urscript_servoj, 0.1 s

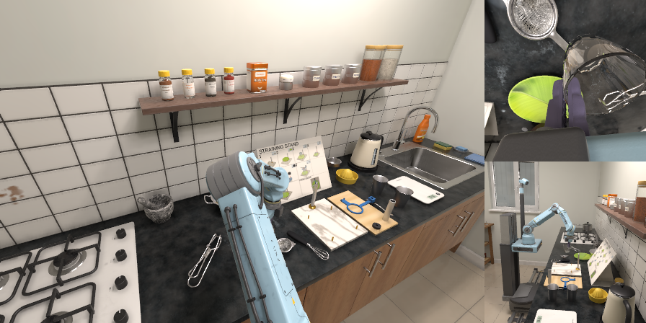R joints -3 49 -45 95 22 70 72, 544 -218 119, -4 9 -100, -51 86 10, 3. Torso joints 576. Base. Camera 22 145 731, 79 -38 -48, -43 -90 0
servoj([-0.0519, 0.8473, -0.7938, 1.6627, 0.3898, 1.2268, 1.2526])
rq_move(243)
set_torso([0.576])
set_base([0.000, 0.000, 0.0000])

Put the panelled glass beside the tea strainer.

servoj([-0.0640, 0.8059, -0.7925, 1.8332, 0.4551, 1.1027, 1.2016])
rq_move(255)
